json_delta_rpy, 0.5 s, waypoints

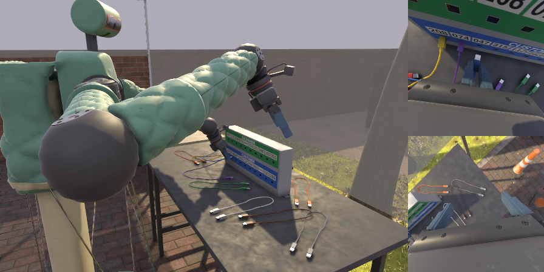R 571 -504 401, 47 -17 -87, -35 -94 0, 110. L 653 117 84, 50 7 -86, 12 -99 -1, 13. Base. Camera 150 -1140 590, 28 92 -28, 96 -29 -2

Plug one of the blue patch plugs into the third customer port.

{"right": {"position": {"x": -0.6, "y": 1.2, "z": 0.8}, "rotation": {"roll": -0.1, "pitch": 0.0, "yaw": 0.0}}, "left": {"position": {"x": 16.9, "y": 1.1, "z": -19.0}, "rotation": {"roll": -0.4, "pitch": -0.4, "yaw": 0.7}, "grip": 0.00}}
